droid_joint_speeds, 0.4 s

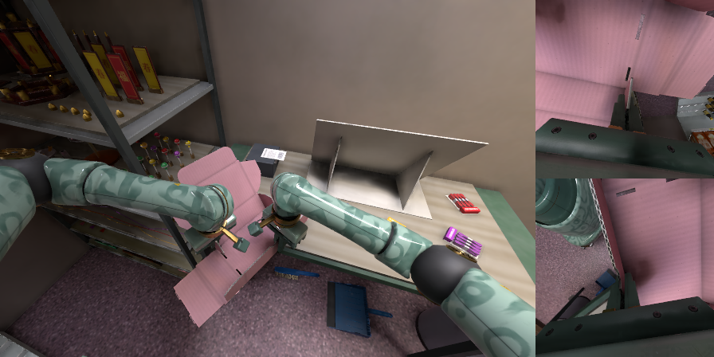R joints 64 5 -73 85 100 -119 -34, 433 34 31, -8 6 -99, 55 83 0, 3. L joints 88 45 -105 125 94 -106 -6, 399 211 53, 15 21 -97, -83 56 0, 2. Torso joints 306. Base. Head 11 43. Camera 159 16 546, 72 14 -69, 19 -98 0

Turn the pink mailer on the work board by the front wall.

[0.00, 0.00, 0.00, 0.00, 0.00, 0.00, 0.00, 1.00, -0.03, 0.11, 0.09, -0.05, 0.05, 0.16, -0.25, 1.00, 0.000, 0.000, 0.000, 0.000, 0.00, 0.00]
